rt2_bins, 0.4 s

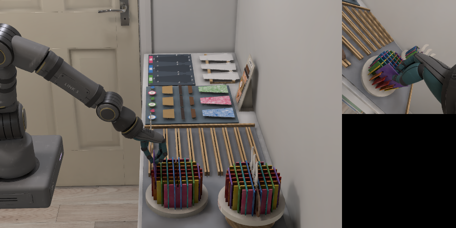R 477 -55 948, 6 -1 -100, 100 7 6, 0, tips 12 32 104, 18 44 104, 4 43 103. Base. Camera 491 -1344 1811, 2 87 -49, 100 -3 0

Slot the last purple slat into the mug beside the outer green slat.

0 127 128 126 128 125 129 255 128 128 128 128 128 128 128 128 128 128 128 128
